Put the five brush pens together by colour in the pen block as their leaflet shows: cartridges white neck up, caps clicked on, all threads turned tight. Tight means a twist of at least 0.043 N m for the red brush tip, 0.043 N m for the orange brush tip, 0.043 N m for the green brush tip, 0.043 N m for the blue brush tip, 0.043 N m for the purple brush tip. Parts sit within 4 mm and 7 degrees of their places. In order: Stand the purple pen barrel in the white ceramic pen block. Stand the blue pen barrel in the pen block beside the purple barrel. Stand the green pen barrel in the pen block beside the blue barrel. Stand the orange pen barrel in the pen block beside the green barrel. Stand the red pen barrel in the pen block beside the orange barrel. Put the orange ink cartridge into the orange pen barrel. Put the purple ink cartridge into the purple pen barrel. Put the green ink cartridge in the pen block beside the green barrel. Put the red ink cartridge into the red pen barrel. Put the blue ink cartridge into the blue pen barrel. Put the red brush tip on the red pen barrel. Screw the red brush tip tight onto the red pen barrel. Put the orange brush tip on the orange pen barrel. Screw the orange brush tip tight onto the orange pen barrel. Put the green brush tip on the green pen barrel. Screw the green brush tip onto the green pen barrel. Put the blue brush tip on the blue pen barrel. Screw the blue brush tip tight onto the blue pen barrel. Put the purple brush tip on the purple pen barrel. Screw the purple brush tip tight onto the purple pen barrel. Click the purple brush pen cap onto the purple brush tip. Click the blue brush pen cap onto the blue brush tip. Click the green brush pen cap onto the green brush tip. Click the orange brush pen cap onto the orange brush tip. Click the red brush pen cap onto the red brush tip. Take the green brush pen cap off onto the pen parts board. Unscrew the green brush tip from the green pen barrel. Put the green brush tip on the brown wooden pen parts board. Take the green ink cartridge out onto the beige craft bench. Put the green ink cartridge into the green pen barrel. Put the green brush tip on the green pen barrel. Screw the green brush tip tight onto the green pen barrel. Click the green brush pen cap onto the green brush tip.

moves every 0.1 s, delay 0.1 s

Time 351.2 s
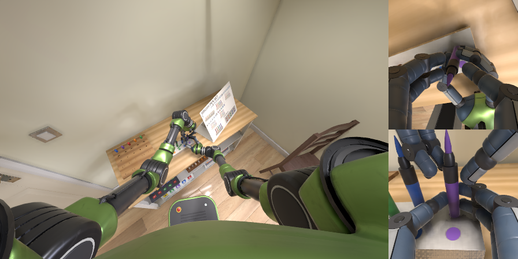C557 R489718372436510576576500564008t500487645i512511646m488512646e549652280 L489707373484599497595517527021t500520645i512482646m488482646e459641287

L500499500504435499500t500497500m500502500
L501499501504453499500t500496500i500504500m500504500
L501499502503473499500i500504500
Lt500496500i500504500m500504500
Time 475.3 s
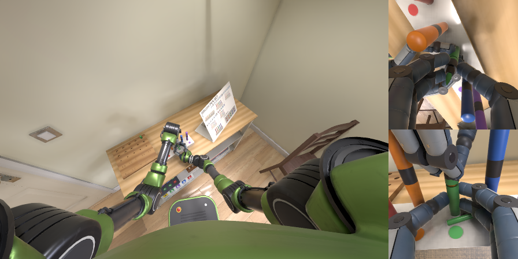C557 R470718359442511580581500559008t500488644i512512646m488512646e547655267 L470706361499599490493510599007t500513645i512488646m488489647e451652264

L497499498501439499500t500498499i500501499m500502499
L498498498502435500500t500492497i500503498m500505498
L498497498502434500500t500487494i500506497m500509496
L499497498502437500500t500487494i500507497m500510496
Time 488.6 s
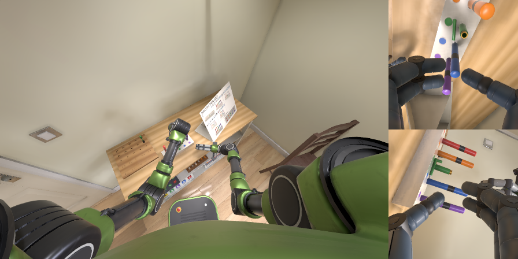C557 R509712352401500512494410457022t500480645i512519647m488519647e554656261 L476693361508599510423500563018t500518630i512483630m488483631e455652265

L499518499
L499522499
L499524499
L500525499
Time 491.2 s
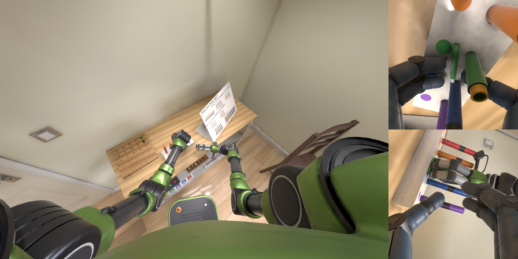C557 R509712352401500512494410457022t500480645i512519647m488519647e555656261 L476725361509599506422503562016t500517629i512484630m488484631e455651268

Lt500496500i500505500m500505500
Lt500496501m500505501
Lt500496501i500505500m500505500
Lt500496501i500505500m500505500
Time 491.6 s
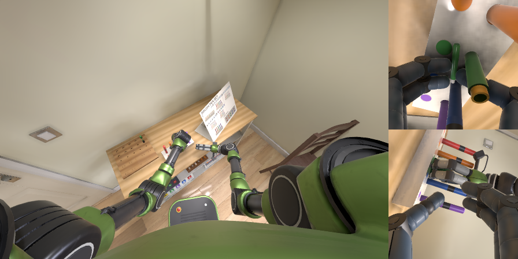C557 R509712352401500512494410457022t500480645i512519647m488519647e554656261 L476725361509599506422503562004t500511629i512490630m488490631e455651267

Lt500501500i500502500m500500499
Lt500499499m500502498
Lt500497497i500501498m500503497
L499500500t500497498
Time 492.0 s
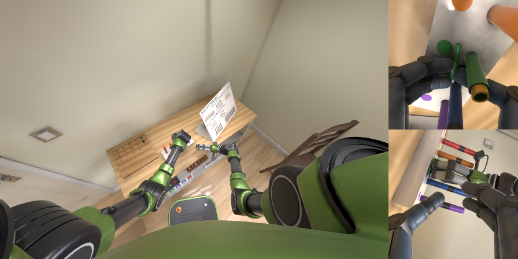C557 R509712352401500512494410457022t500480645i512519647m488519647e554656261 L476725361509599506422503562001t500510629i512492631m488492631e455651268

Li500502499m500503499
hold
L499497499
L500495499
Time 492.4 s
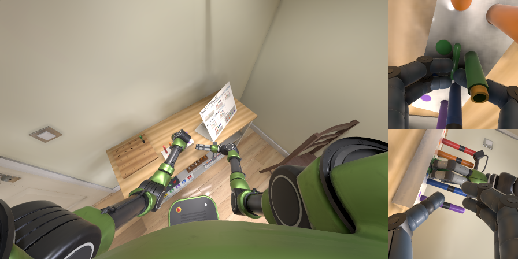C557 R509712352401500512494410457022t500480645i512519647m488519647e554656261 L476725361509599506422503562000t500509628i512492630m488492631e455651268

L500492499
L500491499t500498500
L499489499
L499489499i500502499
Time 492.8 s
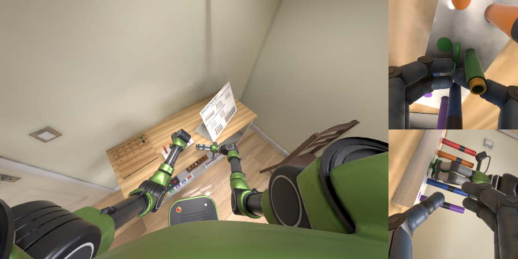C557 R509712352401500512494410457022t500480645i512519647m488519647e555656261 L476723361509599506422503562000t500508628i512492630m488493631e455651267

Lm500502499
L500496499t500498499
hold
Li500503499
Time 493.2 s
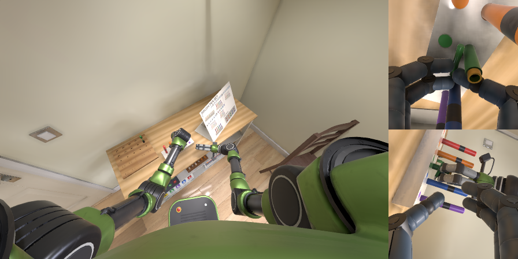C557 R509712352401500512494410457022t500480645i512519647m488519647e554656261 L476720361509599506422503562000t500508629i512492630m488495629e455651267

hold
hold
L500495499i500503498
L500490499
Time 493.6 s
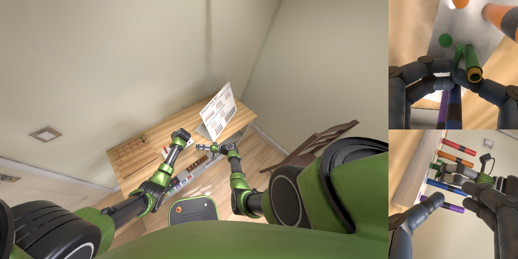C557 R509712352401500512494410457022t500480645i512519647m488519647e554656261 L476720361509599506422503562000t500508629i512492631m488495629e455651267

L500485498
L500482498
L503480494
L507481489
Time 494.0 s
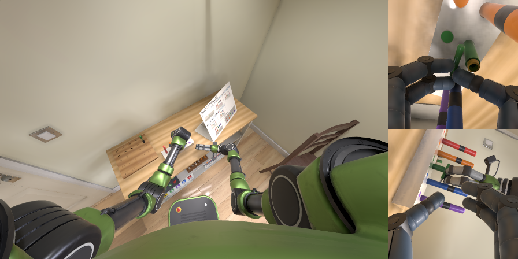C557 R509712352401500512494410457022t500480645i512519647m488519647e554656261 L476715361509599506422503562000t500508629i512493630m488495629e455651266

L512486482
L516493476
L518499470
L517503466
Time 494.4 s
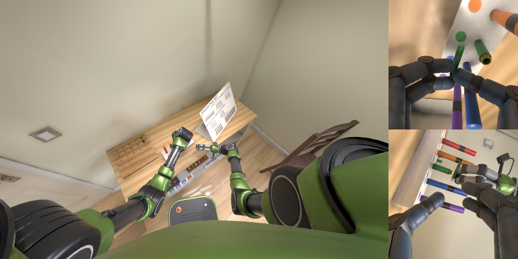C557 R509712352401500512494410457022t500480645i512519647m488519647e555656261 L480710356509599506422503562000t500508629i512493630m488495629e455653262

L509506464
L500507463
L489506464
L480506465
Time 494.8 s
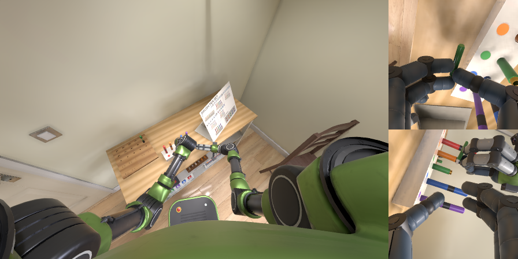C557 R509712352401500512494410457022t500480645i512519647m488519647e554656261 L484712345509599506422503562000t500508629i512493630m488495629e452655252

L474505468500498500500
L472505470500496500500
L471504474501491500500
L472504476501486501500
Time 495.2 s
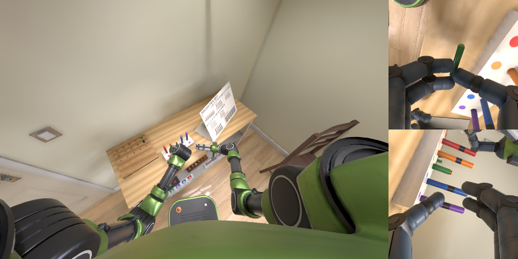C557 R509712352401500512494410457022t500480645i512519647m488519647e555656261 L476714332509599507420503560000t500508629i512493630m488495629e446656240

L472504479502482501500
L473504481503479501500
L474504484503478500500
L476504487503478500500
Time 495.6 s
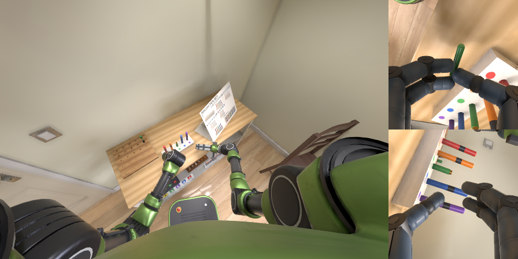C557 R509712352401500512494410457022t500480645i512519647m488519647e555656261 L465716324507599511410501543000t500508629i512493630m488495629e442656232

L476504488502478501500
L477504490502478501500
L477504492503478501500
L477504493503478501500
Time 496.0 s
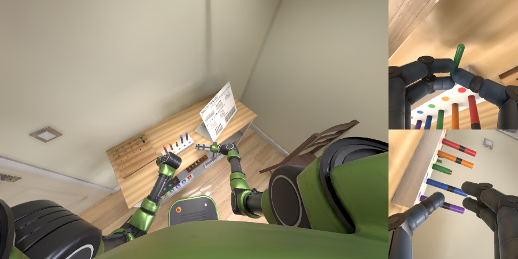C557 R509712352401500512494410457022t500480645i512519647m488519647e555656262 L458717320503599515402500519000t500508629i512493630m488495629e441656229

L477504494503478501500
L476504494503478501500
L476504495503478501500
L475504496503478500500
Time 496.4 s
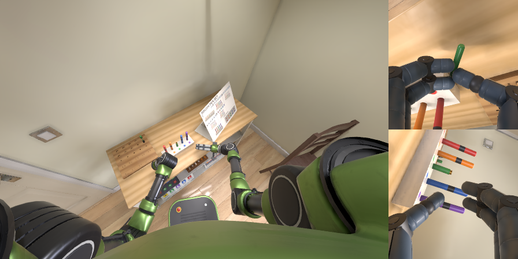C557 R509712352401500512494410457022t500480645i512519647m488519647e555656262 L448719318497598519401500488000t500508629i512493630m488495629e441655227

L474505497502479500500
L473506497502479501500
L474508497502480501500
L477510497502482501500
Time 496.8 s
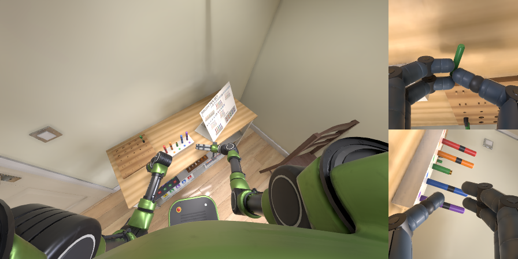C557 R509712352401500512494410457022t500480645i512519647m488519647e555656262 L438721317492597521408500462000t500508629i512493630m488495629e443656228

L483513497502486500500
L489515498502489500500
L494515498501492501500
L497513499501494501500
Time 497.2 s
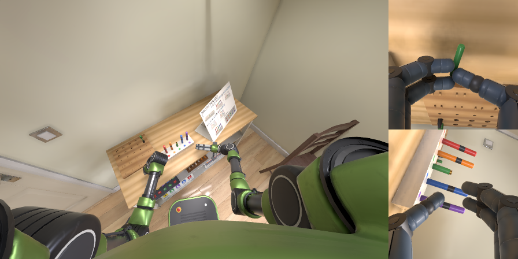C557 R509712352401500512494410457022t500480645i512519647m488519647e555656261 L431725317487597521417501444000t500508629i512493630m488495629e444656230

L500508499
hold
hold
L500500499
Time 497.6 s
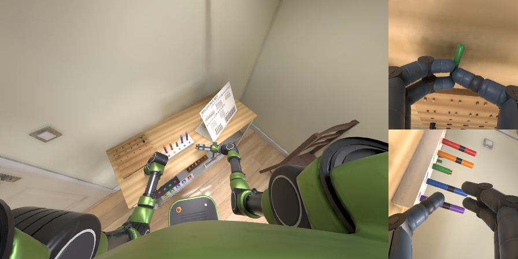C557 R509712352401500512494410457022t500480645i512519647m488519647e555656261 L431729316485597521420501440000t500508629i512493630m488495629e444656231

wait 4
L500500500
hold
hold
hold
L500503499
L500506499
L500508499
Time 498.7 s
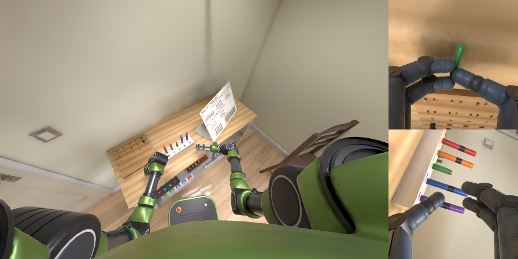C557 R509712352401500512494410457022t500480645i512519647m488519647e555656261 L431730317485597521420501440000t500508629i512493630m488495629e444656232

L500507500
L500505500
L500503499
L500502499
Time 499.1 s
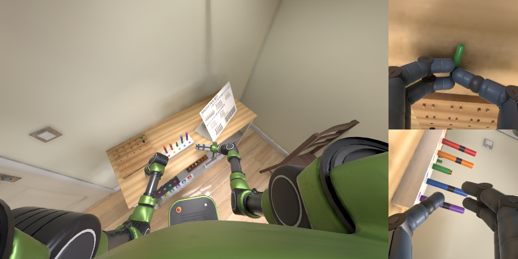C557 R509712352401500512494410457022t500480645i512519647m488519647e555656261 L431732317485597521420501440000t500508629i512493630m488495629e444656232

hold
L500501499t500499500i500501500
L500500499t500501500i500499500m500499500
Lt500502500i500498500m500497500
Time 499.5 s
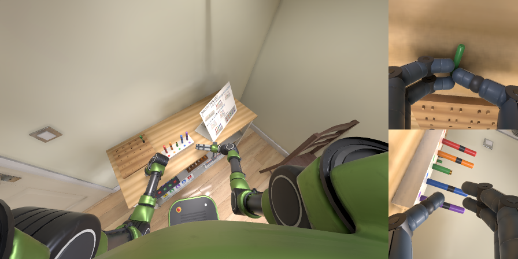C557 R509712352401500512494410457022t500480645i512519647m488519647e555656261 L431733317485597521420501440000t500508629i512493630m488495629e444656233

Lt500504500i500496500m500496500
Lt500508500i500492500m500490501
Lt500508500m500491501
Lm500493501
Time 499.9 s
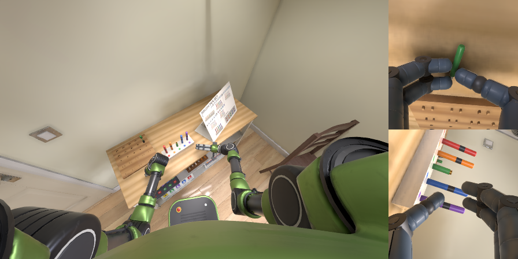C557 R509712352401500512494410457022t500480645i512519647m488519647e555656261 L431733317485597521420501440005t500512629i512489630m488491629e444656233

hold
hold
L500499499
L500497499
L500494499
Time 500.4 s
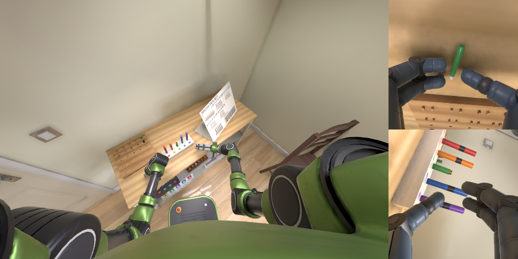C557 R509712352401500512494410457022t500480645i512519647m488519647e555656261 L431733317485597521420501440016t500518629i512484630m488484630e444656233

L500489499
L500485499
L500482499
L500482500
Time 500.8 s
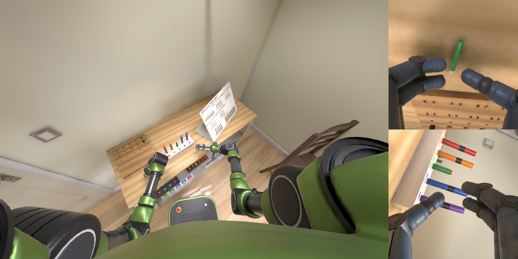C557 R509712352401500512494410457022t500480645i512519647m488519647e555656261 L431730317485597521420501440017t500518629i512484630m488484630e444656232

L500487499
L500494499
hold
hold
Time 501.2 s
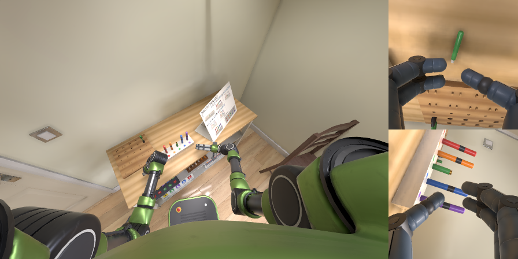C557 R509712352401500512494410457022t500480645i512519647m488519647e555656262 L431725317485597521420501440017t500518629i512484630m488484630e444656231

L499498500505493497500
L499496500510484494500
L499494500514474490500
L499493500517466487500
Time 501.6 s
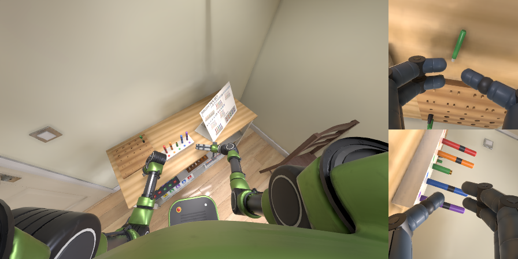C557 R509712352401500512494410457022t500480645i512519647m488519647e555656261 L430725317487596525425507434017t500518629i512484630m488484630e444656229

L499493500517461486500
L499494500516457485500
L500494501513456485500
L500494502511455485500
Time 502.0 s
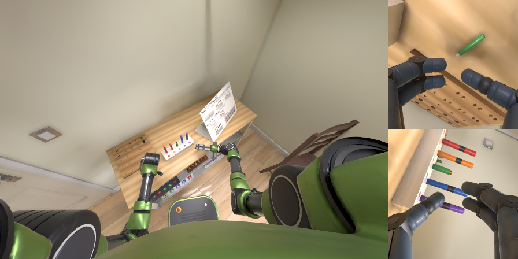C557 R509712352401500512494410457022t500480645i512519647m488519647e555656262 L430722318487591539465533412017t500518629i512484630m488484630e445655226

L499494502508455484500
L499495502506454484500
L499498502502454484500
L499502502498455483500
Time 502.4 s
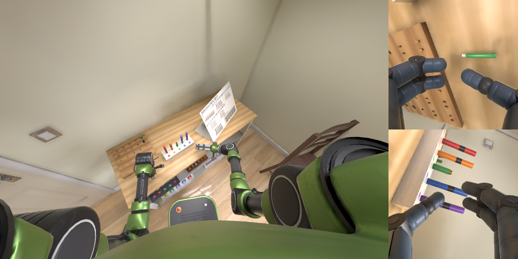C557 R509712352401500512494410457022t500480645i512519647m488519647e555656262 L430720319481590540525544414017t500518629i512484630m488484630e446655226

L499504502494455482500
L499505501492455481500
L499505501489457482500
L499506501487460482500
